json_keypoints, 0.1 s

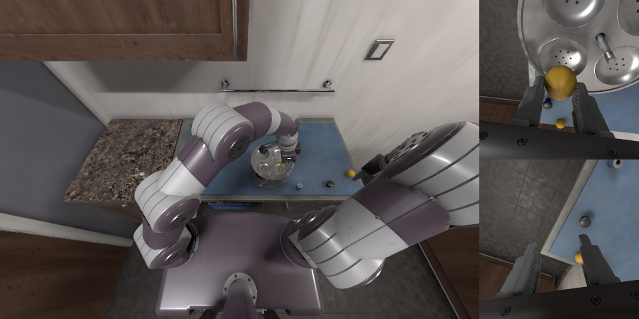R 242 -441 1133, 5 -7 -100, 81 59 0, 50. L 361 -203 1078, -2 -26 -97, 100 -6 0, 37. Base. Head 0 57. Camera 11 -2 1651, 54 0 -84, 0 -100 0
{"right": {"points": [235.5, -432.5, 1252.2, 213.6, -461.7, 1132.7, 269.9, -420.5, 1132.7]}, "left": {"points": [363.1, -171.7, 1193.9, 389.2, -204.6, 1077.9, 332.3, -201.3, 1078.1]}, "base": [0.0, 0.0, 0.000], "head": [0.002, 1.002]}

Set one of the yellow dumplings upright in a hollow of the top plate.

{"right": {"points": [235.4, -432.5, 1252.2, 213.6, -461.8, 1132.7, 269.9, -420.5, 1132.6]}, "left": {"points": [364.6, -164.1, 1172.7, 390.4, -196.8, 1056.7, 334.2, -193.6, 1057.0]}, "head": [0.005, 1.002]}
